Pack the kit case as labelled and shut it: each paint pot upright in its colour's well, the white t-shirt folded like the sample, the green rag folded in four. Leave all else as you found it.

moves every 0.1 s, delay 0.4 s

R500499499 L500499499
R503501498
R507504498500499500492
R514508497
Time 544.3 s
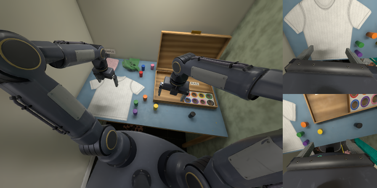C557 R538624325500600500596500471110e571532262 L445634357500600500596500471110e431534292 E517557

R521513496500498500483
R527517494500497500500
R533521493500497500492
R535522493500497500500
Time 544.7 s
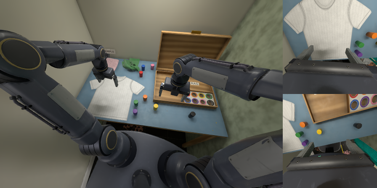C557 R540625325500600500596500471103e571532262 L445634357500600500596500471110e431534292 E517557

R536522493501496500492
R535521493501496500500
R536522492500497500491
R536523492500497500500
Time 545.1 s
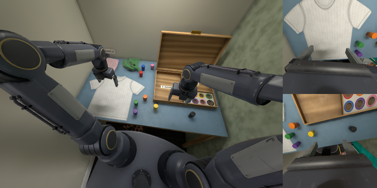C557 R554635322500600499597500476085e576533261 L445634357500600500596500470110e431534292 E517557

R536523493500497500494
R533520494500497499500
R529518495500497499500
R523514495
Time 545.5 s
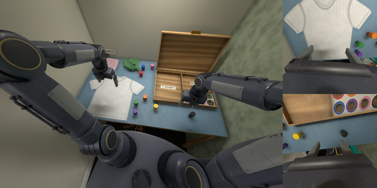C557 R568643320500600500598500480068e579534261 L445634357500600500596500470110e431534292 E517557

R515509496500499500500
R508504498501499500500
R502501499501499500497
R500500499500500500497
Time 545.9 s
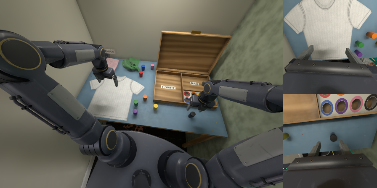C557 R581652317500600499599500485062e584536263 L445634357500600500596500470110e431534292 E517557

R500499499500500500497
hold
hold
hold
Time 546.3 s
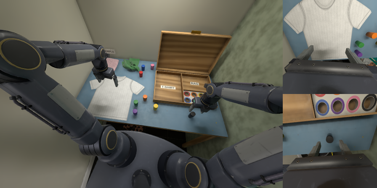C557 R584654317500600500599500486062e585537264 L445634357500600500596500470110e431534292 E517557

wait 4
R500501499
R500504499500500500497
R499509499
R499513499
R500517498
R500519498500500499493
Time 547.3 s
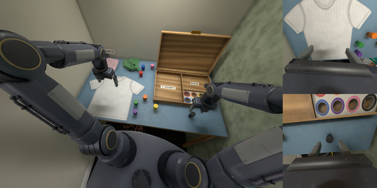C557 R584654317500600500599500486059e586537264 L445634357500600500596500470110e431534292 E517557

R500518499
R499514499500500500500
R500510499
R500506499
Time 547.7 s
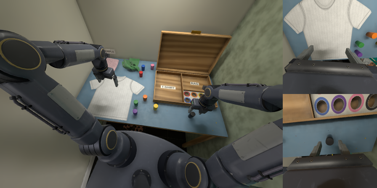C557 R584659317500600500599500486056e586539268 L445634357500600500596500470110e431534292 E517557

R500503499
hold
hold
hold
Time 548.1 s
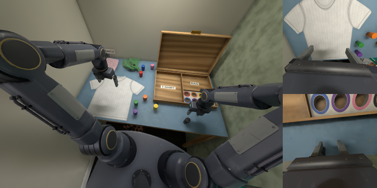C557 R584666317500600500599500486049e586542274 L445634357500600500596500470110e431534292 E517557

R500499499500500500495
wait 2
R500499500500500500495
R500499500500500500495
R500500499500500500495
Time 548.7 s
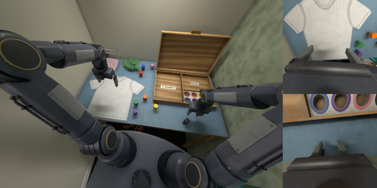C557 R584667316500600499599500486049e586542274 L445634357500600500596500470110e431534292 E517557

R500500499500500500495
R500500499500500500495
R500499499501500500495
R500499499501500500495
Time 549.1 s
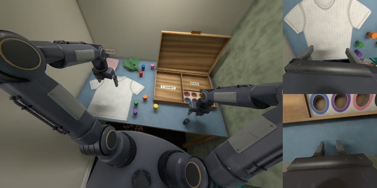C557 R584667317500600499599500486037e586542274 L445634357500600500596500470110e431534292 E517557

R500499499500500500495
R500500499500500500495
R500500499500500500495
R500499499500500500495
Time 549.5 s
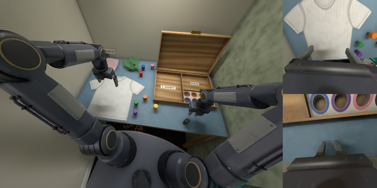C557 R584667317500600500599500486027e586542274 L445634357500600500596500470110e431534292 E517557

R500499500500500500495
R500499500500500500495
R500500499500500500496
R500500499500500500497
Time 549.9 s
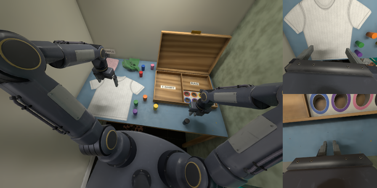C557 R584667316500600500599500486017e586542274 L445634357500600500596500470110e431534292 E517557

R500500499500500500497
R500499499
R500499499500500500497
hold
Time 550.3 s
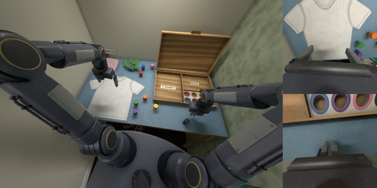C557 R584667317500600500599500486010e586542274 L445634357500600500596500470110e431534292 E517557

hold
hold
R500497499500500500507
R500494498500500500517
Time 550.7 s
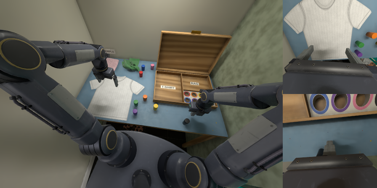C557 R584667317500600499599500486000e586542274 L445634357500600500596500470110e431534292 E517557

R499488498
R499484497501500500532
R498480496
R495479493500500500511
R490485489
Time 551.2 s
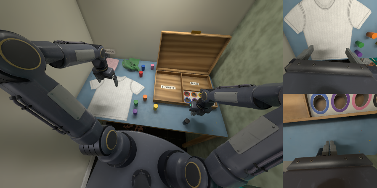C557 R584665316500600499599500486010e586542273 L445634357500600500596500470110e431534292 E517557

R485494485500500500505
R483498483
R483499483500500500505
R483502483
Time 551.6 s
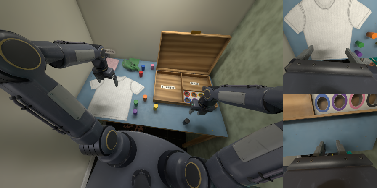C557 R582657314500600500599500486042e585538266 L445634357500600500596500470110e431534292 E517557

R484506485
R490513489
R495519494
R498520498
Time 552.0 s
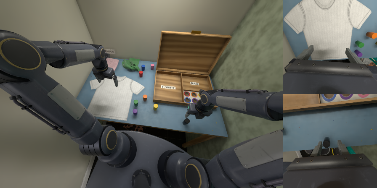C557 R574657307501600500599500486052e582535261 L445634357500600500596500470110e431534292 E517557

R499518499
R500513499
R501508499
hold
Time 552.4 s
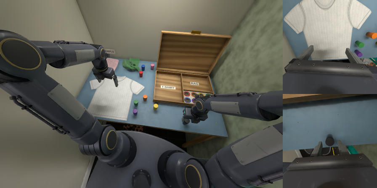C557 R571663304500600500599500486052e581536265 L445634357500600500596500470110e431534292 E517557

hold
hold
R500500499500500500496
hold
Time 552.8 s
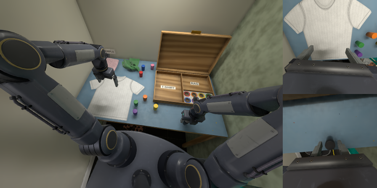C557 R571668304500600500599500486052e581538272 L445634357500600500596500470110e431534292 E517557

hold
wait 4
R500499500500500500496
hold
R500500499500500500496
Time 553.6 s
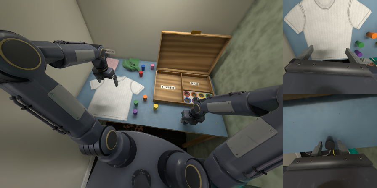C557 R571668304500600500599500486048e581538272 L445634357500600500596500470110e431534292 E517557

hold
R500499499501500500496
hold
R500499499500500500496
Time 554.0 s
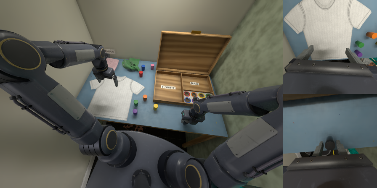C557 R571668304500600500599500486040e581538272 L445634357500600500596500470110e431534292 E517557

R500500499
R500500499500500500496
hold
hold
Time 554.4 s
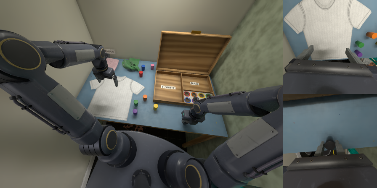C557 R571668304500600500599500486032e580538272 L445634357500600500596500470110e431534292 E517557

hold
R500500499500500500496
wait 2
R500496499
R500490499
R500481500
R501474500
R505470502
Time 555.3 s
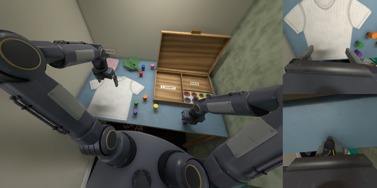C557 R571667304500600500599500486031e580538271 L445634357500600500596500470110e431534292 E517557

R511470506
R520478512
R528489518
R532497521
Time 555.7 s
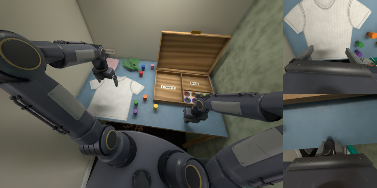C557 R572657305500600500599500486031e581534260 L445634357500600500596500470110e431534292 E517557

R532499520
R532499520
R532500521
R532500520500500500500
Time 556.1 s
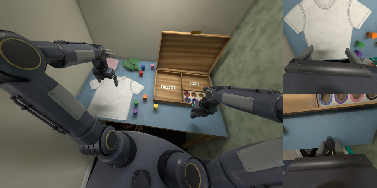C557 R583651312500600500599500486031e584535259 L445634357500600500596500470110e431534292 E517557

R531500520
R531499520
R532499520
R532499520
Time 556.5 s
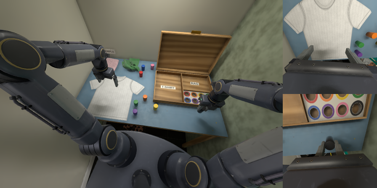C557 R596651321500600500599500486031e588539264 L445634357500600500596500470110e431534292 E517557

R532500520
R532501520
R530503519
R522510514
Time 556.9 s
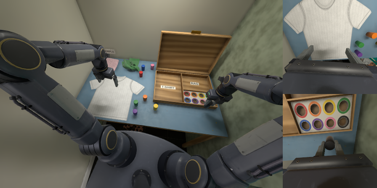C557 R610651330500600500599500486031e593544271 L445634357500600500596500470110e431534292 E517557

R515516509
R507515504501500500500
R502510500
R499505499
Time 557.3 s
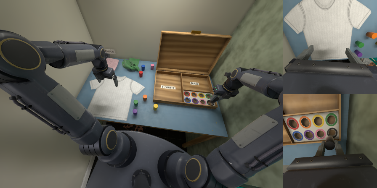C557 R622653338500600499599500486031e598551278 L445634357500600500596500470110e431534292 E517557

hold
hold
hold
R499500499
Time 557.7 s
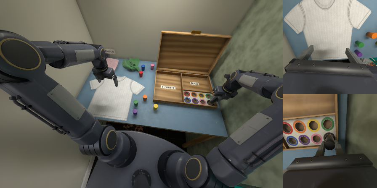C557 R624659339500600500599500486031e599554280 L445634357500600500596500470110e431534292 E517557

R499502499
R498504499
R499505499
R499505499
R500505499
R500505500
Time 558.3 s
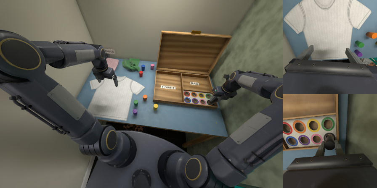C557 R624660339500600500599500486031e599555281 L445634357500600500596500470110e431534292 E517557

R500505500
R499505499
R499505498
R500505499
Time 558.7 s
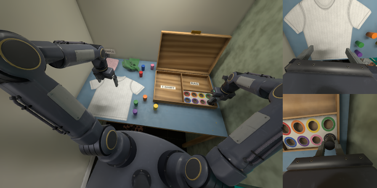C557 R624662339500600500599500486031e600556282 L445634357500600500596500470110e431534292 E517557

R500505500
R500505500
R500504499
R500499499
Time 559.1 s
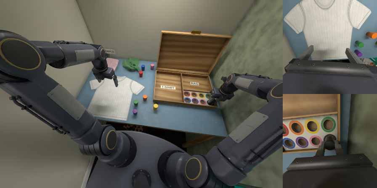C557 R623664339500600500599500486031e600557282 L445634357500600500596500470110e431534292 E517557

hold
hold
hold
hold
